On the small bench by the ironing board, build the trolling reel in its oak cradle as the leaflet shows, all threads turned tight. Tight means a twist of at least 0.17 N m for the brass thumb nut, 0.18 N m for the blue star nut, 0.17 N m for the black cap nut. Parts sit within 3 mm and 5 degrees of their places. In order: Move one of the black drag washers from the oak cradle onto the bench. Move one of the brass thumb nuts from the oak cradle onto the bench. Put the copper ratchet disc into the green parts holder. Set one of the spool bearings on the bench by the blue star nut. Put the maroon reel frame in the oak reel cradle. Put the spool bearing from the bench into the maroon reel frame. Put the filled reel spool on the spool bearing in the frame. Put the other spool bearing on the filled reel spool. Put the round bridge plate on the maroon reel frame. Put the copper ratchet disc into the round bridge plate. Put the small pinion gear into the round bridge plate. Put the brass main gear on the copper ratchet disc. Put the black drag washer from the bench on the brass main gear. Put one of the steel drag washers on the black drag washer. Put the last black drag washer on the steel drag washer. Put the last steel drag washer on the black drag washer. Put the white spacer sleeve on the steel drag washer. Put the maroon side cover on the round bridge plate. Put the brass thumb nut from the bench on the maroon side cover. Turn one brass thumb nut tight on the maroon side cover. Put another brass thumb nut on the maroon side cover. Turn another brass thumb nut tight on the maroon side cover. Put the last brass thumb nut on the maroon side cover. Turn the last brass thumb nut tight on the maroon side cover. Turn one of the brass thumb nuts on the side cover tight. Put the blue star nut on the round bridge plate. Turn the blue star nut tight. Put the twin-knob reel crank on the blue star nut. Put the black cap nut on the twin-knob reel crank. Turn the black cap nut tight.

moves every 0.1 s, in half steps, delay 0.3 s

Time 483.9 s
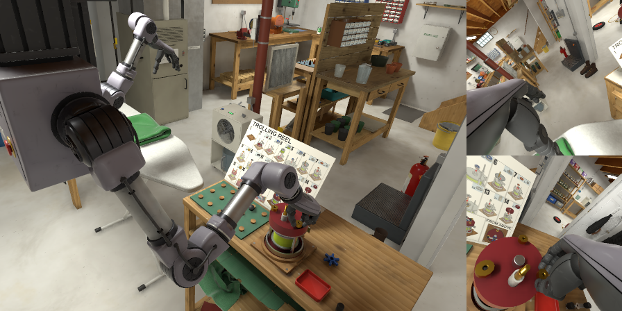C531 R565658424500600501597500523016t515531624i522562625m505562624r489541561l473537555e485645369 L434595591500600500427500432096t515512623i526395624m505394625r484394622l460398603e389610533

hold
hold
R500500500498472500500
R500500500498440500500
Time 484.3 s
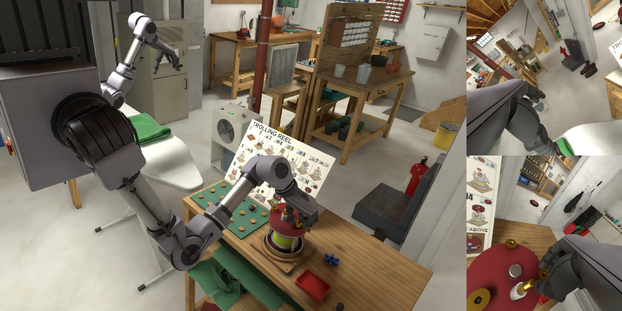C531 R565658424501600501600500495020t514529624i522564625m505564625r489541562l473538557e481647383 L434595591500600500427500432096t515512623i526395624m505394625r484394622l460398603e389609533

R499500496500408500500i500499500
R498500498500388502500t500501500
R497498496500380502500
R498498498502378502500
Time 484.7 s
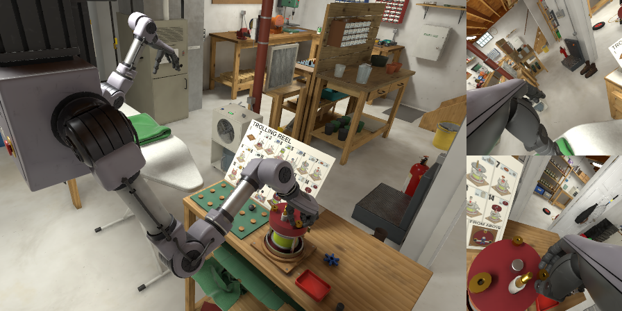C531 R565659425500600499598500522020t515529624i522564624m505564625r489541563l473538557e483647377 L434595591500600500427500432096t515512623i526395624m505394625r484394622l460398603e389609533

R499498496502376502500
R500498498504382501500i500503501m500501501r500499504l500500503
R500496500504398501500t501503499i500501500m500499500r500499503l500500502
R500496500504424501500t501511497i500496499m500496498r500500501l500501500
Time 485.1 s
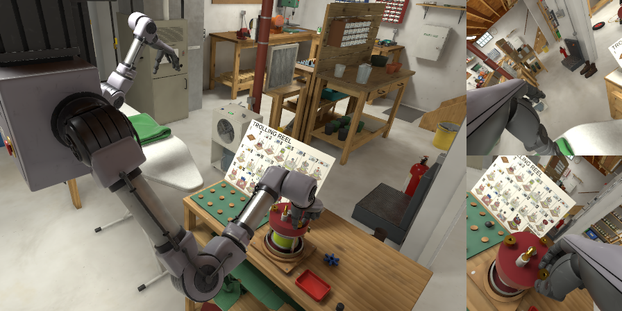C531 R565659424500600498547502588019t515530624i522563625m505564625r489541563l473538557e494635354 L434595591500600500427500432096t515512623i526395624m505394625r484394622l460398603e389609533

R500498500502482502500t502517495i499492498m500492497r500500497l500500497
R500500502500542502500t501517495
R500500502500586500500m500493498r500500497l500500498
R501500504500608500500r500500497l500500498
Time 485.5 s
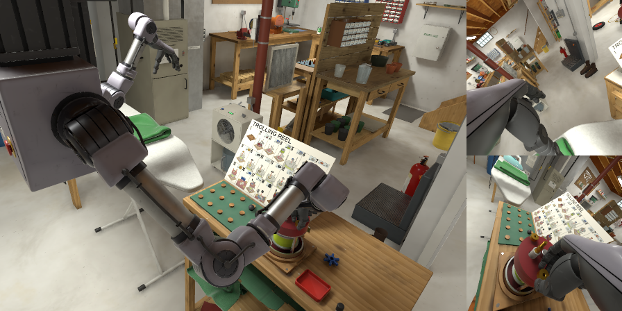C531 R565659424500600500486500599017t516531624i522563624m505563624r489540565l473538558e504627357 L434595591500600500427500432096t515512623i526395624m505394625r484394622l460398603e389609533

R501500504500620498500t500513496m500494498l500500498
R503500504500620498500t500511497i500496499r500500497l500500498
R504500501500620498500t500510497i500497499m500495498r500501497l500501498
R504500501500618500500t500507498i500498500m500497499r500500498
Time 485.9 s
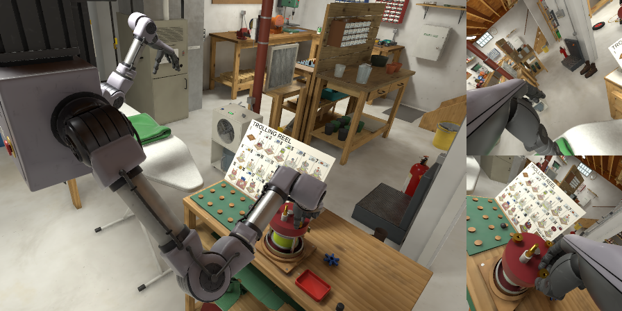C531 R565659424499600500548501588015t516533624i522562624m505563625r489540561l473538555e498631351 L434595591500600500427500432096t515512623i526395624m505394625r484394622l460398603e389609533

R502500500498602500500t500503499i500499500m500499500r500500501l500500501
R500500500498578500500t500501500i500501500m500501500
R500500500496518499500t501500500r500500502
R500500498496460499500t501500500i500501500m500501500
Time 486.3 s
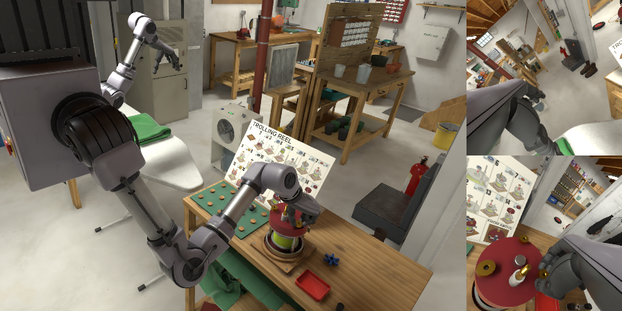C531 R565659425500600502597500523016t515532624i522562625m505563625r488541558l473539553e485645369 L434595591500600500427500431096t515512623i526395624m505394625r484394622l460398603e389610533

R499500496498414500500t500499500i500501500
R500500498500388502500i500501500m500501500
R498500498500378502500
R498500498500376502500t499500499
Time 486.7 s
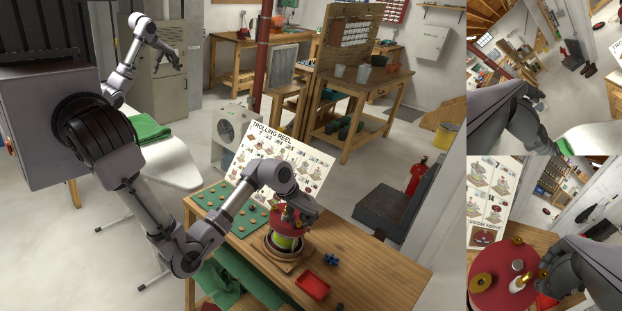C531 R565659424500600500598500522019t516530624i522563625m505565625r489540560l473538554e482647377 L434595591500600500427500432096t515512623i526395624m505394625r484394622l460398603e389609533

R500500498502376502500
R500496498504380501500t499501500m500499500r500500506l500500505
R500496498504398501500t500502500
R500496500504424501500t501511498i500496499m500495498r500500503l500500502
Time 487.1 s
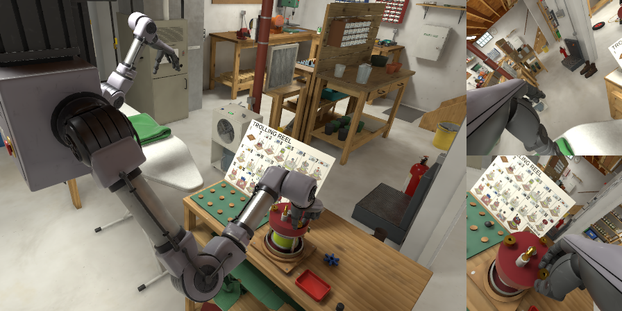C531 R565659424500600498547502588020t515530624i522564625m505566625r489540560l473538555e494636354 L434595591500600500427500432096t515512623i526395624m505394625r484394622l460398603e389609533

R498498502502480502500t502520494i499491498m500491497r500500497l500500498
R498500502500540502500t502521492i499491497m500491496r500500497
R498500502500584500500t501519493m500492497r500500497l500500498
R501500504500610500500t501516495i500494498r500500497l500500498
